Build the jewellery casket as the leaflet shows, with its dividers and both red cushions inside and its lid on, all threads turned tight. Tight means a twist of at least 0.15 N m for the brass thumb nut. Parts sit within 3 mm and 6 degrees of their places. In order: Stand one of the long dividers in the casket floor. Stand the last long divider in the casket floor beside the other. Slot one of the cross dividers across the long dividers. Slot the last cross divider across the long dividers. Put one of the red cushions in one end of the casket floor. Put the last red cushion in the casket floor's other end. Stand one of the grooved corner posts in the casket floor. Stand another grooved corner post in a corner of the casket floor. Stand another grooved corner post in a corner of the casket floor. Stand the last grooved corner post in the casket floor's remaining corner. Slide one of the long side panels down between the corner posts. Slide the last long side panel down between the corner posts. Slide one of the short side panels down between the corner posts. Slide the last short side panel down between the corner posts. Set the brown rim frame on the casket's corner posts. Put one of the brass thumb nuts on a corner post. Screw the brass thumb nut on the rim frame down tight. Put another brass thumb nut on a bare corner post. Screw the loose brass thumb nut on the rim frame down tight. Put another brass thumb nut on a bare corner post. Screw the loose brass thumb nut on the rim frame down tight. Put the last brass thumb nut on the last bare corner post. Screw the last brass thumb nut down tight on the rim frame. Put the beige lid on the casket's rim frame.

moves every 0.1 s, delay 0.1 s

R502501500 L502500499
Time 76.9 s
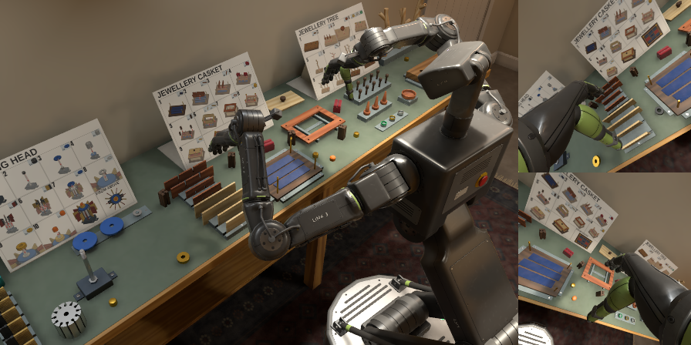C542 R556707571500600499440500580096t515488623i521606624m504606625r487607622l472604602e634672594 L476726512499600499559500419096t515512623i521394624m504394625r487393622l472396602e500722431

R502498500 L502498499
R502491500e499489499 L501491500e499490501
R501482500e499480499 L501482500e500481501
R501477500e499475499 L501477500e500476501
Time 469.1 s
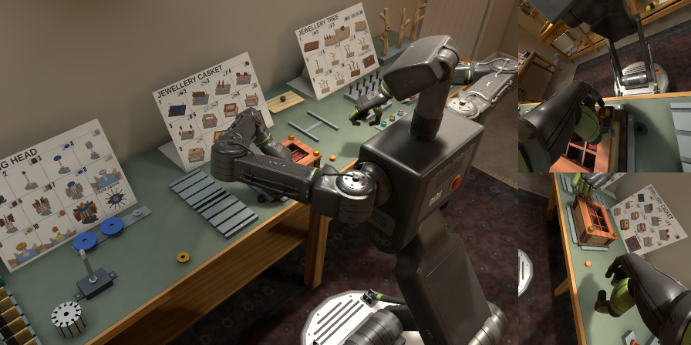C542 R585754585500600500400500497016t517525607i517569608m507543574r490540566l478539560e683697572 L508765532497600499400497505015t518474607i517434608m507455563r490457556l478458551e473697468

L499500499502450500500i500499499m500502507r500502506l500501504
L500500499502451500500t499500499m500501507r500501504l501502506e492484465
L500500499502454500500t499500500m500500506r500502506
L500500499501464500500r500501505l500500502
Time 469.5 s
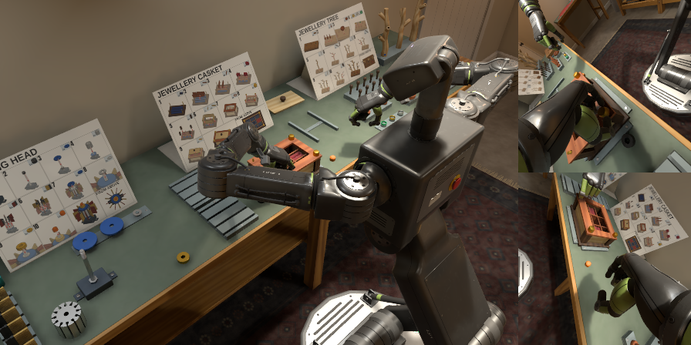C542 R585754585500600500400500497016t517525607i517569608m507543574r490540566l478539560e683697572 L508765532497600499417497445013t518473606i517433608m507457571r490459561l478460557e469691453

L500500499501473499500r500501503l500500502e501477492
L500501499501476500500r500500502e504469500
L500501498501477500500m500500501
L501500498500478500500e504481502
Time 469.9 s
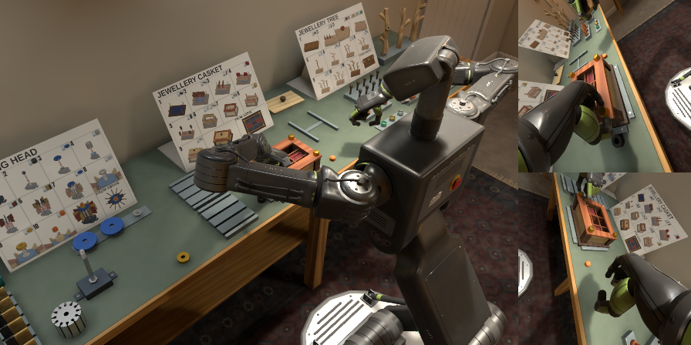C542 R585754585500600500400500497016t517525607i517569608m507543574r490540566l478539560e683697572 L507765532497600500447498415014t517473607i517433607m507457574r490460565l478460559e471680452

L502500498500479499500l501501500e499501495
L501501498500479500500e495518489
L500502499500478500500e494527489
L499501499501476500500
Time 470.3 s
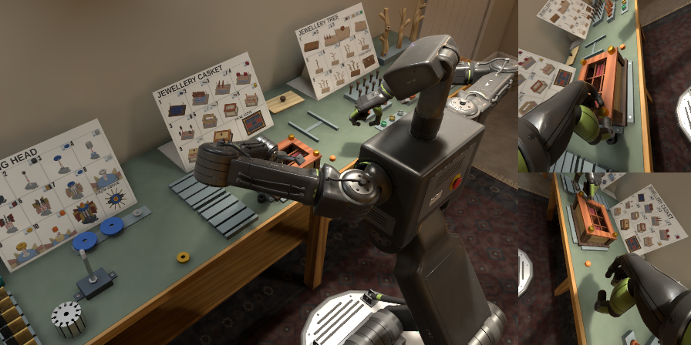C542 R586754585500600500400500497016t517525607i517569608m507543574r490540566l478539560e683697572 L508765532498600499476498403014t517473607i517433607m507457574r490460566l479461559e469686449

L499500499501468501500
L500501499501459501500
L501501500501453500500e503516526
L500501500501450500500
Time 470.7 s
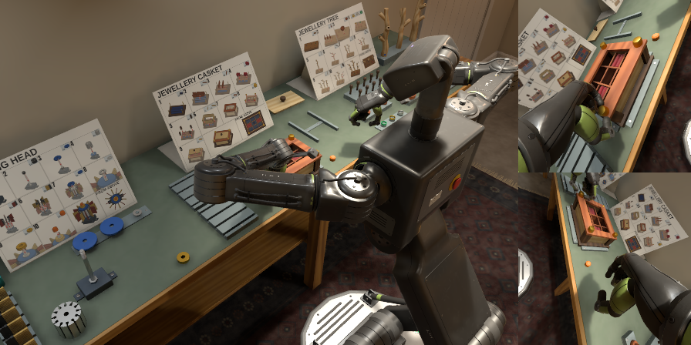C542 R585754585500600500400500497016t517525607i517569608m507543574r490540566l478539560e683697572 L507764532498600499528500404014t517473607i517433607m507457574r490460566l479461559e469695453

L500501500500449501500e512511547
L501502499500449501500
L501502499500449501500e519513547
L501502498500450501500e521497546
